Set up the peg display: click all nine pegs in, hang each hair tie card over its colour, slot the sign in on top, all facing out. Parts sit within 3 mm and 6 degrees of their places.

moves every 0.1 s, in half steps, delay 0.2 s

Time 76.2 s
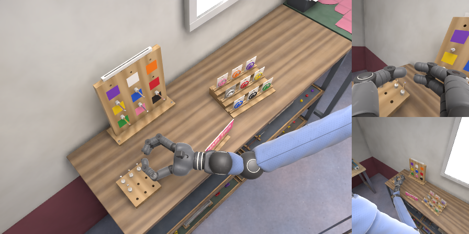C557 R459733361402508520520490598015t500480659i515518660m485518660e644709377

R502512494493508503500
R502506494
hold
hold
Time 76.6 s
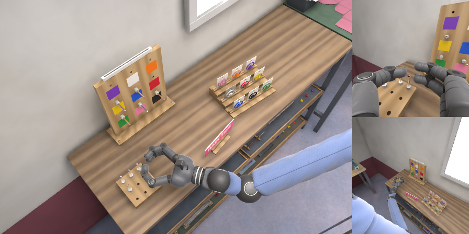C557 R460738359405507530530500595015t500480659i515518660m485518660e643712369

R499498497
hold
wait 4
R498510499
R497526501
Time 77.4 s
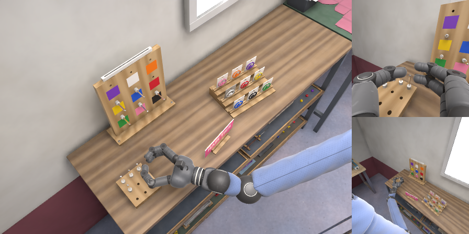C557 R460738359405507530530500595015t500480659i515518660m485518660e643713369

R493540500
R488548504e481504489
R477546506e469504489
R467538509e462504492
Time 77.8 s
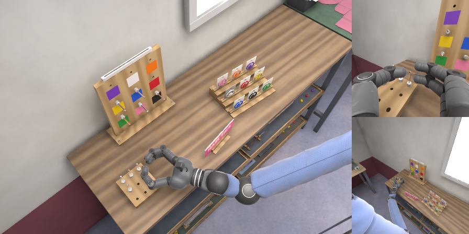C557 R458745360405507530530500595015t500480659i515518660m485518660e641714366

R468524508e466504494
R477510506e475502498
R487498501e486500500
R496496499e493500503
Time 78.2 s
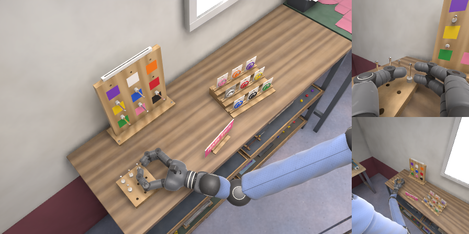C557 R452752362405507530530500595015t500480659i515518660m485518660e635714365

R501498498500502500500e498500503
Re497500501
R499498497500500500500
hold
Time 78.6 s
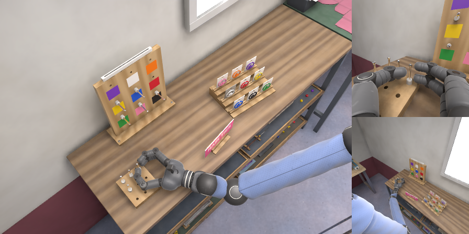C557 R451752362405507531531500595015t500480659i515518660m485518660e634714365

hold
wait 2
R499498497t500507500i500495500m500495500
hold
Ri500495500m500495500
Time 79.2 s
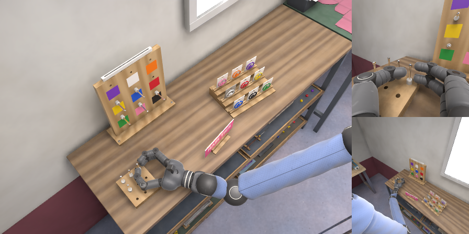C557 R451752362405507530530500595013t500482659i515517660m485517660e634714365

Rt500504500i500495500m500495500
Rt500503500i500495500m500495500
Rt500503500i500495500m500495500
Rt500500499i500498499m500499499
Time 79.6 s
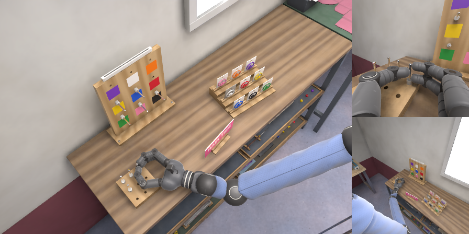C557 R451752362405507530530500595000t500488659i515511661m485511660e633714365

Rt500505496i500496497m500497498
Rt500509493i500493495m500494496
Rt500511492i500492495m500492495
R498494499t500512492i500491495m500491495
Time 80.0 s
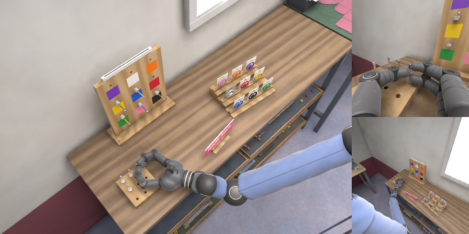C557 R451752362405507530530500595000t500489659i515509660m485509660e633714365

R499482497
R503466499503498499500
R510452507511488495500
R519440518524476490500
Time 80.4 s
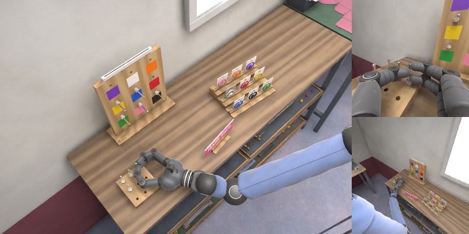C557 R451749362405507530530500595000t500489659i515509660m485509659e634714366

R538434537537462484500e569440619
R550430551549452480500e590432614
R552434555551448479500e584426607
R547442551547450481500e554408623
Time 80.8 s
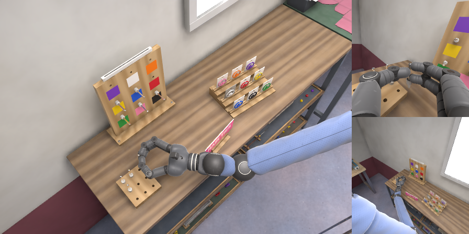C557 R458737369401513510506474596000t500489659i515509660m485509659e647703386

R542448552547450481500e529388643
R540456556547450481500e509374644
R537458559548450479500
R536460558546452478500
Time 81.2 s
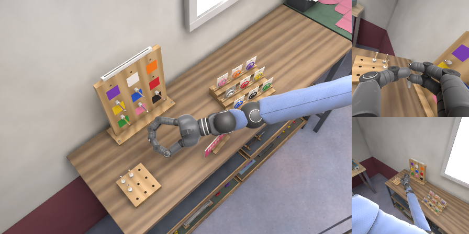C557 R467727379405528483470445578000t500489659i515509660m485509659e655683412

R531462557546452478500
R530466556543454479500
R525470556543454479500
R521474558543454479500
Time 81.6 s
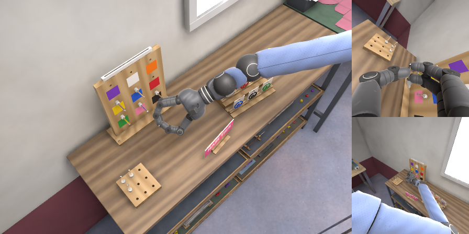C557 R474720391419549467441431542000t500489659i515509660m485509659e651660432

R517474557543454479500
R514476558546454478500
R510480557546454478500
R505482561546454478500e407422534
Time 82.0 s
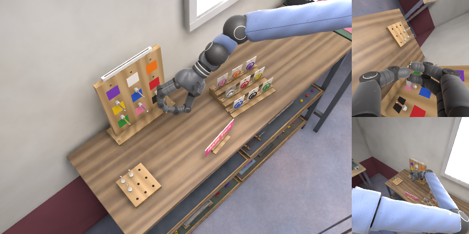C557 R479717403439570463425434499000t500489659i515509660m485509659e639644443

R501484563549452477500
R493486560546456478500
R487490552539462481500
R486494539529474486500
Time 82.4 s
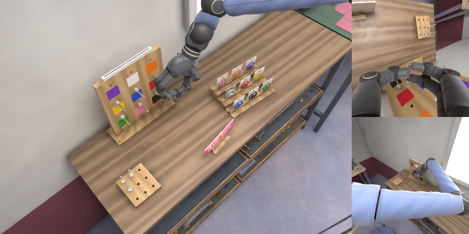C557 R479715417460588473425452454000t500489659i515509660m485509659e621629448

R487494527519484489500
R490496515512490493500
hold
R498496499m500492496
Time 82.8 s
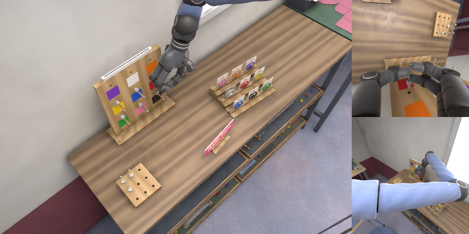C557 R477715424470594481430465438000t500489659i515509660m485509659e610624448

hold
hold
hold
hold
hold
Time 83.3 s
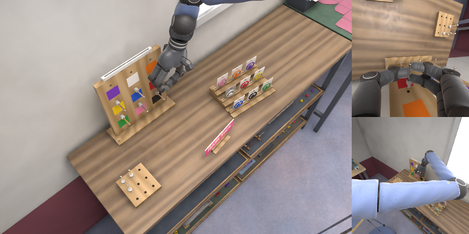C557 R477715424471594481430466437000t500489659i515509660m485509660e609624448

hold
R495498504500502500500
R489498512
R488500511
R490502508
R491502503
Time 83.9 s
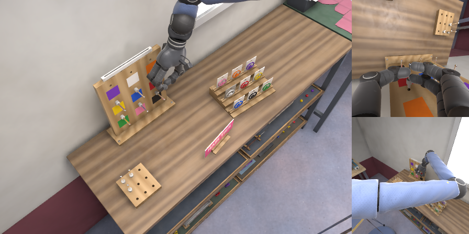C557 R475715426471594481430466438000t500489659i515509660m485509660e608624448

R492502502
R493502503
R493500503
R494496506
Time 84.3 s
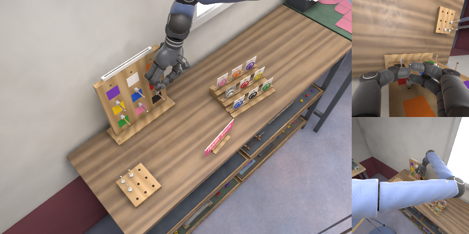C557 R473716427471594481430466438000t500489659i515509660m485509660e606624447

R492496509
R489494512
R488494514
R487494515
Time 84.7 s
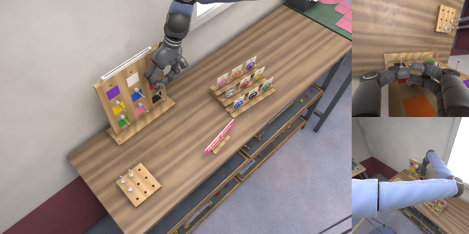C557 R472716429471594481430466438000t500489659i515509660m485509660e604624447

R485492519502502501500
hold
hold
hold
